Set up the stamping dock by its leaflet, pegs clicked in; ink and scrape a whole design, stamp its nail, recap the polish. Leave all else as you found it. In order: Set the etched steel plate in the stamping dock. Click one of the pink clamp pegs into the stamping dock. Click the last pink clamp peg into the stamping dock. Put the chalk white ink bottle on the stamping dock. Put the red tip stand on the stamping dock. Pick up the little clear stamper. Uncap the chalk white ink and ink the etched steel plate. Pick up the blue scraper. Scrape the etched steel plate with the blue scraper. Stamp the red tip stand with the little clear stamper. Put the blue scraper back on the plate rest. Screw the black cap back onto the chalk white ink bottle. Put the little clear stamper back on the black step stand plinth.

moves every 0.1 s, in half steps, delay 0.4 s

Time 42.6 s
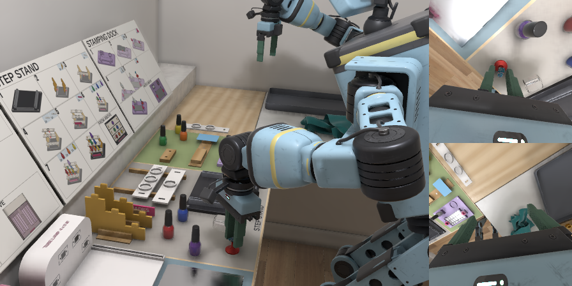C523 R554592667500600501547499588110e621570682 L521650463500600500452500588021e573574411

hold
L500500500500500500497
hold
L500500500500500500497
L500492500
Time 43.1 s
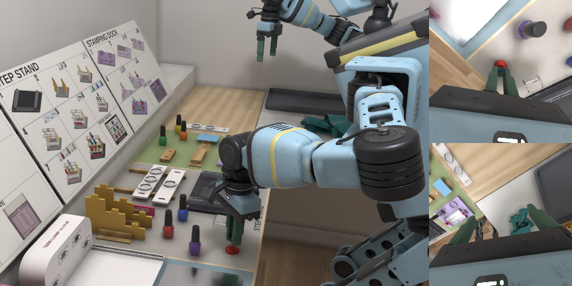C523 R554592667500600501547499588110e621570682 L521650463500600500452500588013e573574411

L499482502e507508498
L500462508
L500442515
L495422524
L490412539500496500500
L488432572500474500500
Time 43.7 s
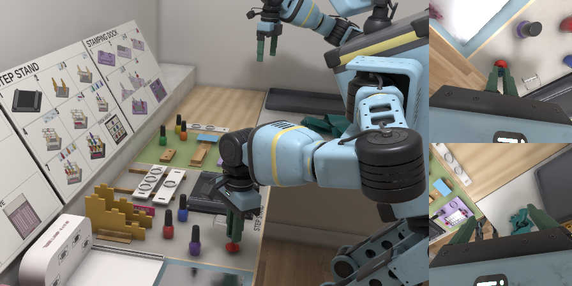C523 R554592667500600501547499588110e621570682 L521647464500600500452500588012e574574411

L491460602501452498500
L495484618501440498500
L498496621500438500500
L504500623500438500500
L506502623503438499500e390498583
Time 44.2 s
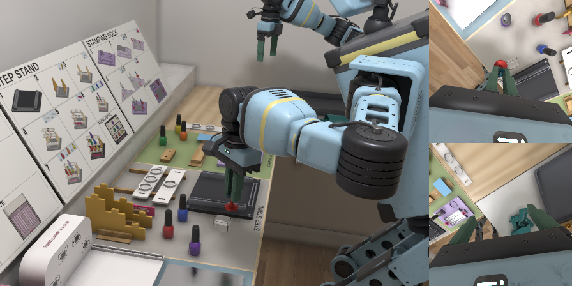C523 R554592666500600501547499588110e621570682 L519628477500600500440500580012e566574413

L506502621503438499500e400492594
L509500620502438501500e409492606
L511500621500438500500
L508498622502438501500
L508500622502438501500
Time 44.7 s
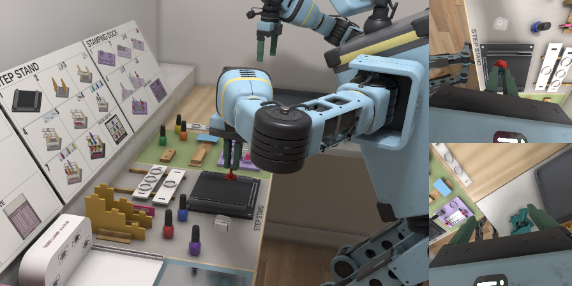C523 R554592667500600501547499588110e621570682 L519627513500600499404501529012e529574437

L508500622502438501500e456496622
L506500621501438498500e468494624
L504500621500438500500e479496623
L504502621502438501500e490498620
L504500621502438501500
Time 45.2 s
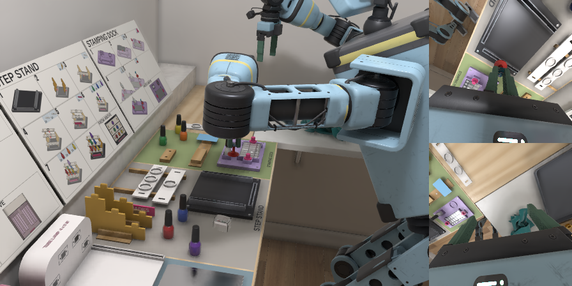C523 R554592667500600501547499588110e621570682 L522627544500600499403500476012e513574464

L503500620502438501500
L503504620502438501500
L501522611502440501500
L500544596500444500500
L499562565500458500500
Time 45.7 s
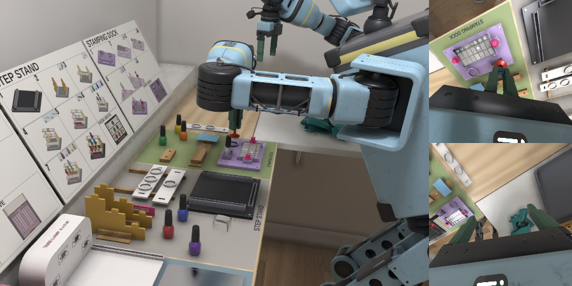C523 R554592667500600501547499588110e621570682 L523627577500600499433500426012e508573499

L498568535502472501500
L495554515501482503500
L497534510501490503500
L499516504502496501500
hold
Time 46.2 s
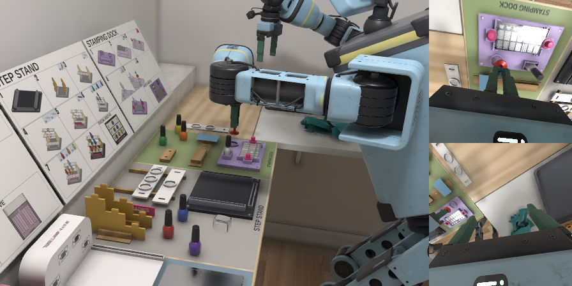C523 R554592667500600501547499588110e621570682 L524638602501600499475499403012e515578526

L498500499
hold
hold
L500502500
hold
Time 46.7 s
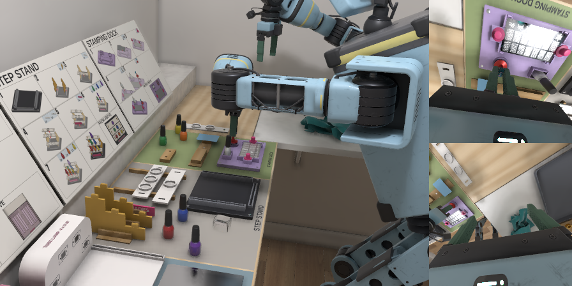C523 R554592667500600501547499588110e621570682 L524644604500600500482500402012e516582528

L498506499
L498508499
L500510500
L500510500
L500510500
L500508500
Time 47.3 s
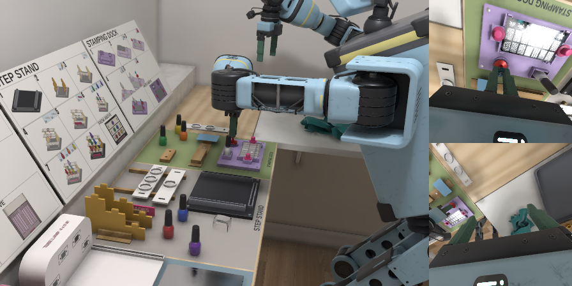C523 R554592667500600501547499588110e621570682 L524645604500600500482500402012e516583528

L500506500
L500508500
hold
L500500500
hold
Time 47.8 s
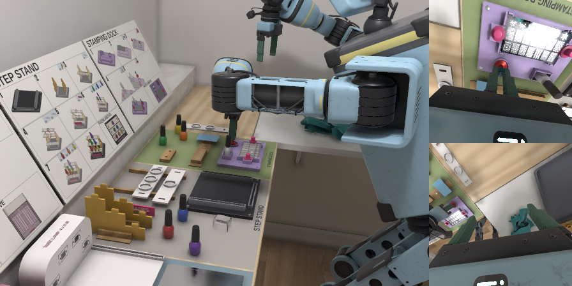C523 R554592667500600501547499588110e621570682 L524647604500600500482500402012e516584528

hold
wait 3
L500500500500500500513
hold
hold
hold
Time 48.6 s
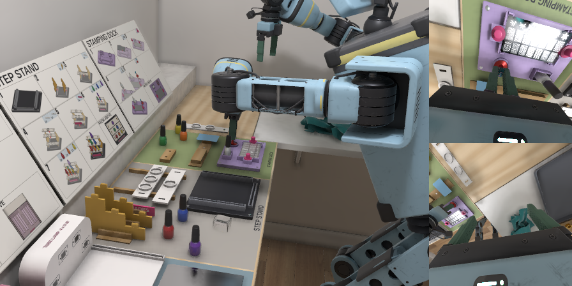C523 R554592667500600501547499588110e621570682 L524647604500600500482500402012e516584528

L500498500
L500488500
L501468498
L499440489
L498428472500494500529
L495442436500480500500
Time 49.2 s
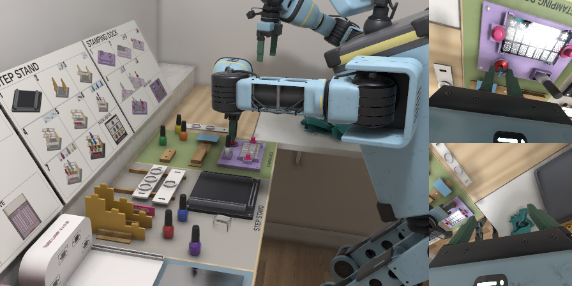C523 R554592667500600501547499588110e621570682 L524647604500600500482500402025e516584528

L492466403500470500500
L490484384499462497500
L492496378499458497500
L492502378498458499500
L492502378498458499500e498496378
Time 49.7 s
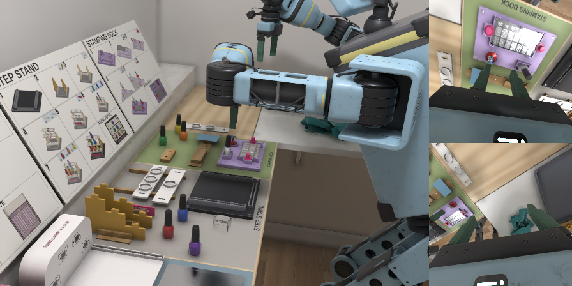C523 R554592667500600501547499588110e621570682 L523632591499600500495500400054e511576515

L492500378499458497500e508494373
L490500377501458498500e520498374
L490502377498458499500e530500377
L492502378498458499500e541500375
L492502378498458499500e553498376
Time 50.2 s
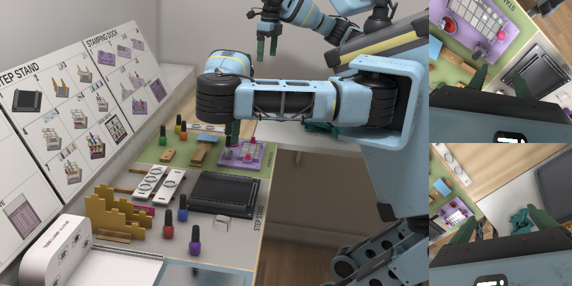C523 R554592667500600501547499588110e621570682 L520631561500600500530500405054e508576488

L490502377498458499500
L490502377498460499500
L492502378500460500500
L492500378500458500500
L492506384498458499500
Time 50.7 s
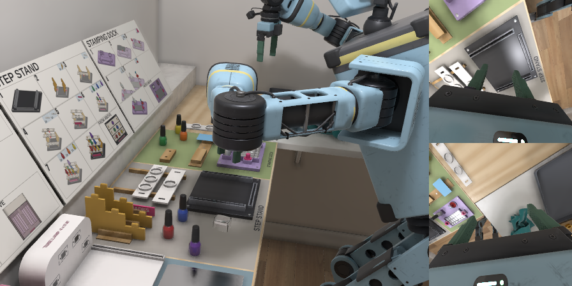C523 R554592667500600501547499588110e621571682 L518631527500600500565500424054e518575454

L493530401498462499500
L493550427500468500500
L495550456500478500500
L498538480498488499500
hold
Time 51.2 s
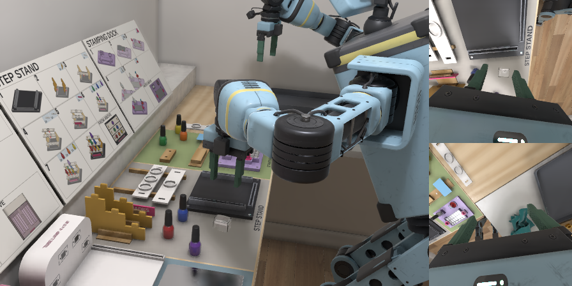C523 R554592666500600501547499588110e621570682 L515634492500600500591500458054e547575422

L500504500500498500500
hold
hold
L501506498500502500500
L499516496
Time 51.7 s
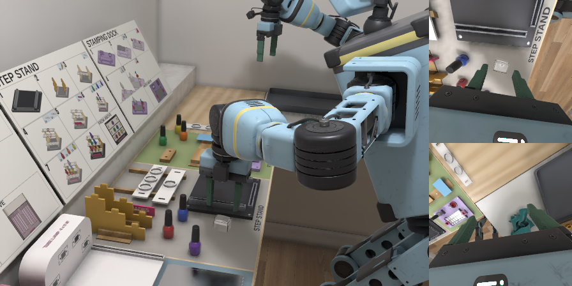C523 R554592667500600501547499588110e621570682 L515642486500600500595500469054e551575419

L500526492500504500500
L500534492
L501536496
L501534498
L500524500
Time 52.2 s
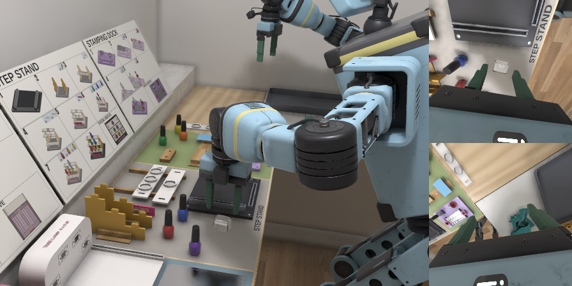C523 R554592667500600501547499588110e621570682 L515645485500600500595500468054e551575419

L500514500
L500506500
L500502500
hold
L500500500500502500495
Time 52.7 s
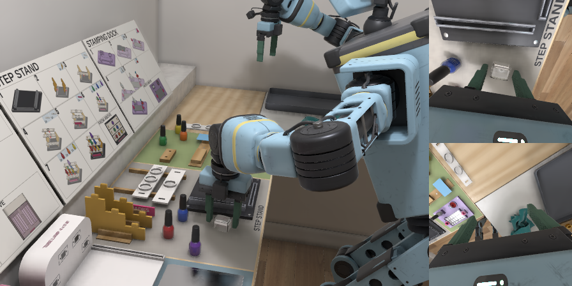C523 R554592667500600501547499588110e621570682 L515653484500600500594500467054e550576420

hold
L500500500500500500495
hold
L500500500500500500495
hold
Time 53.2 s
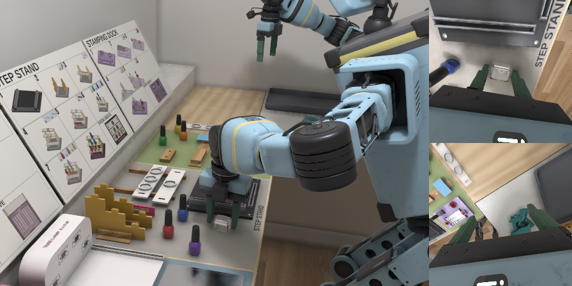C523 R554592667500600501547499588110e621570682 L515653484500600500594500466049e550576420

L500500500500500500495
hold
L500500500500500500495
hold
hold
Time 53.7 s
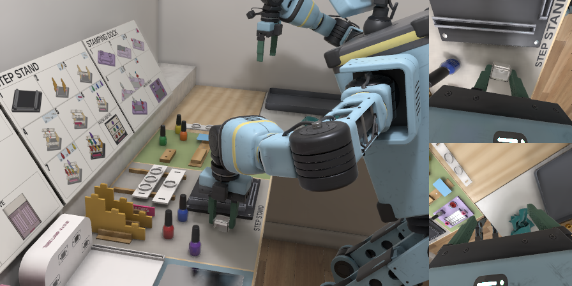C523 R554592667500600501547499588110e621570682 L515653484500600500594500466038e550576420

hold
R493500487491500503460e504496501 L500492500500500500504
R487498473476502509460e510500503 L500482500
R477496451457502516460 L500462500
R467496429441502521462 L500440500e515496492
R459494416430504524500 L501418503e513500491
R454486411420504528500 L500404508502504501500e506496495
R455482409417504531500 L497414530510526501500e496494501
R456482411417506531500 L497434556522552503500e485496508
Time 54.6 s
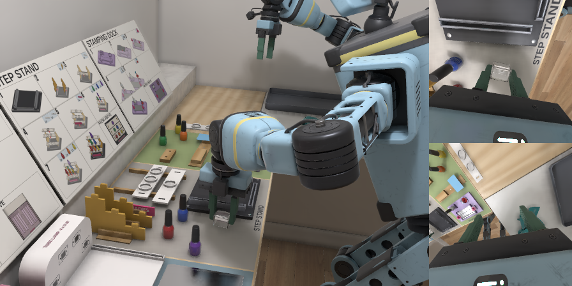C523 R550591658491597477546524585066e623574683 L515647484500600500594500466038e552575419

R458480414418504529500 L497452577529568503500e475500513
R456480417422506528500 L497462585532576504500
R457484424437510520500e494580471 L498466587534580504500
R460488427455512509500e487556473 L498466587536580505500
R462492432468512503500e483542474 L500466588538576506500
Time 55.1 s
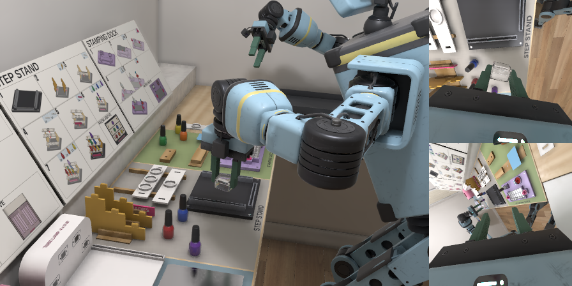C523 R538587634468551420533585541049e625595681 L514625493500599512582507443038e550574420

R466496441475512499500 L500466588539574510500
R475496459484510497500 L497462589545570518500
R485500472492506500500 L498460594552564522500e466496527
R493498487496504501500 L498460594555560525500
R499500496 L499460592557560526500
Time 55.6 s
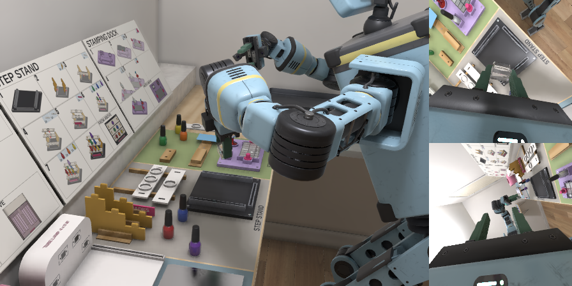C523 R528584615458507410523597497049e622608675 L514617515514592537529532410038e541574426

R502500501500500500500 L501460592557562526500
L500458594558560528500
R499500502 L498456596563546534500
L496454599568532538500
L496450599570526538500
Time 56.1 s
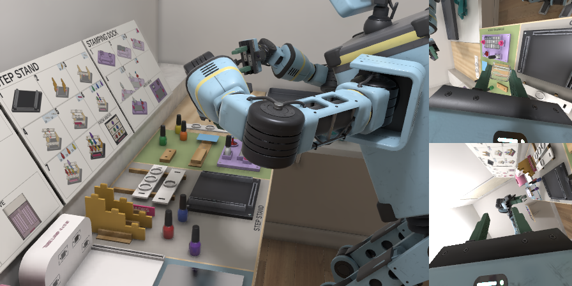C523 R524583608453500412523597487049e620612672 L514605543531569566461572443038e527575439

L496450599572524539500
L499454598572522539500
L505460594567518535500
L515472586550510528500e484552579
L524484579532504518500e488530567
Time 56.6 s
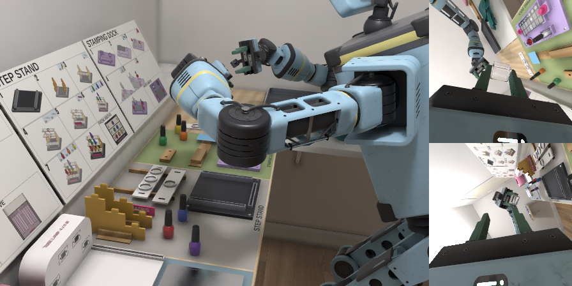C523 R524583609453500412523597488049e620612672 L514592571542534584426566511038e517586456

L528492565520500510500
L526496552515498507500
L518498535509498505500
L512500523505498504500
L505500510
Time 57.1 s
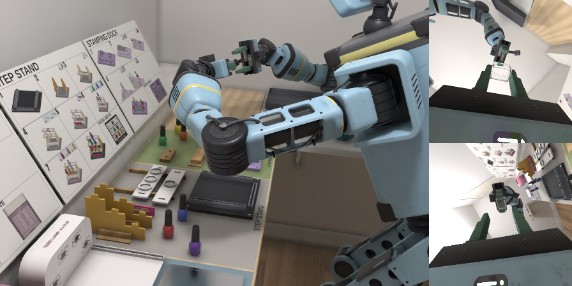C523 R524583609453500412523597488049e620612672 L517584593548506588416533544038e513597473

hold
hold
hold
R500500494
R499498489
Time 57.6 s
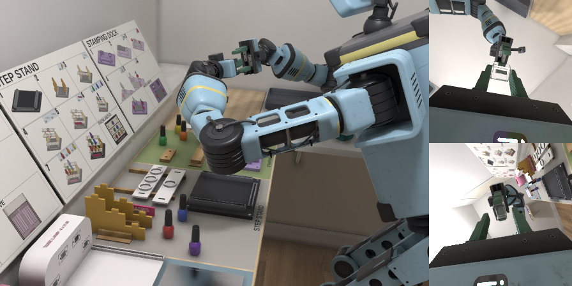C523 R524583609453500412523597488049e620612672 L521583602547500588414526545038e513600480

R500494481
R498494474
R492496472
R489498476
R491500482
R495500490
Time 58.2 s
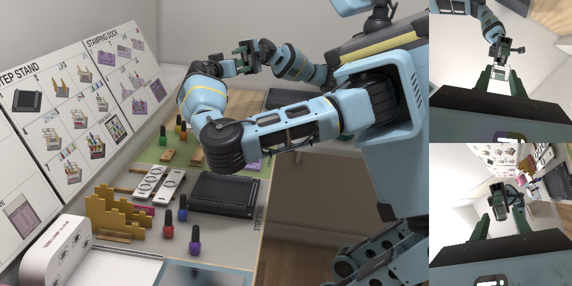C523 R524583606453500412523597488049e619612672 L521583602547500588414526545038e513600480

R497500495
hold
hold
R500500500500500500495
hold
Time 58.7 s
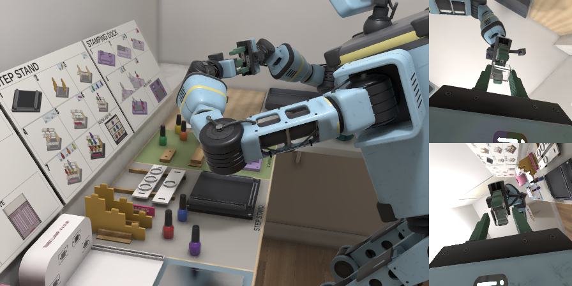C523 R522582601453500412523597488049e616611670 L521583602547500588414526545038e513600480

R500500500500500500495
hold
R500500500500500500495
hold
R500500500500500500495
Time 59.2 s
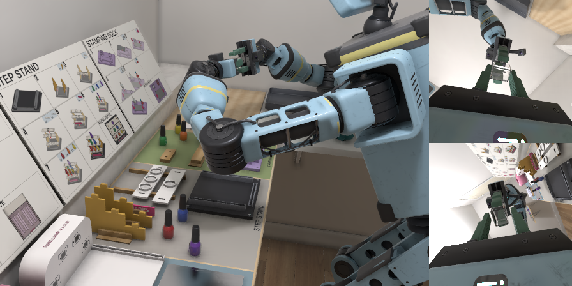C523 R522582600453500412523597488039e616611670 L521583602547500588414526545038e513600480

hold
R500500500500500500495
hold
R500502500500500500495
hold
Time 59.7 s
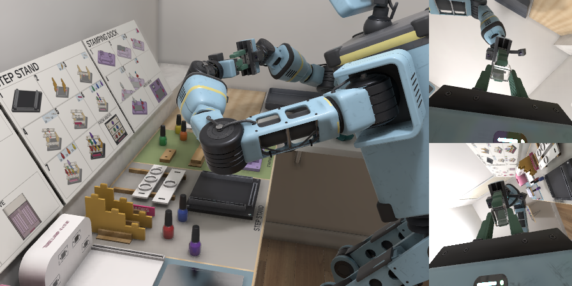C523 R522582601453500412523597488030e616611670 L521584602547501588415526545038e513600480

hold
hold
L500498500502500501513
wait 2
R502498501
R505498506 L497502495
R509500518 L492502485
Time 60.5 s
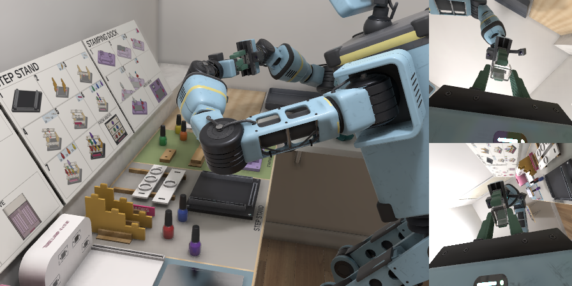C523 R522582600453500412523597488029e616612670 L521583602547500588414525545051e513600480

R517508533509496499500 L485502468500502500500
R527518548524490497500 L479506452501504503500
R535534555545484495500e517442534 L484514451502512521500
R539552556566478491500 L497522468505526552500
R540560561577474488500 L507528483510536570500
